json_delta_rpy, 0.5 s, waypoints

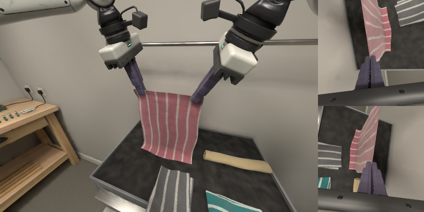R 486 -9 1266, 34 34 -88, 94 -7 33, 2. L 502 182 1268, 32 -16 -93, -94 8 -34, 2. Base. Head 15 28. Camera 158 24 1400, 85 23 -47, 26 -97 0

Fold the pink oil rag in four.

{"right": {"position": {"x": 44.4, "y": -4.2, "z": -43.5}, "rotation": {"roll": -0.3, "pitch": -4.7, "yaw": 0.1}}, "left": {"position": {"x": 43.9, "y": -2.8, "z": -42.7}, "rotation": {"roll": -0.7, "pitch": -4.7, "yaw": -0.1}}, "base": {"forward": 0.0, "left": -0.1, "turn_left": 0.0}}
